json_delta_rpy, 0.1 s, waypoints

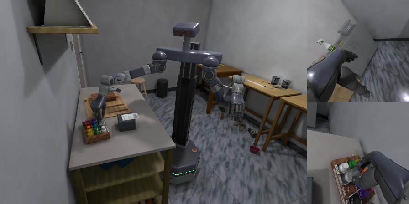R 693 -316 122, 0 0 -100, 100 10 0, 12, tips 15 32 124, 23 58 125, 5 60 125, -11 42 56, -22 42 51. L 341 419 172, 20 4 -98, -96 -17 -20, 96, tips 15 12 123, 21 -106 124, 4 -106 125, -13 -107 122, -28 -104 102. Base. Camera 1359 373 680, -81 -39 -44, -45 89 3

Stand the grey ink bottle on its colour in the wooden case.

{"right": {"position": {"x": -0.3, "y": -0.6, "z": -18.7}, "rotation": {"roll": -0.2, "pitch": 0.1, "yaw": -0.2}, "grip": 0.00, "thumb": {"thumb_x": 1.5, "thumb_y": 17.2, "thumb_z": -5.9}, "index": {"index_x": -1.2, "index_y": -7.5, "index_z": -2.9}, "middle": {"middle_x": -0.1, "middle_y": -9.7, "middle_z": -4.7}, "ring": {"ring_x": 0.6, "ring_y": -0.2, "ring_z": 0.1}, "little": {"little_x": 0.5, "little_y": 0.0, "little_z": 0.0}}, "left": {"position": {"x": 0.1, "y": 0.0, "z": -0.1}}, "base": {"forward": -0.2, "left": -0.5, "turn_left": 0.0}}
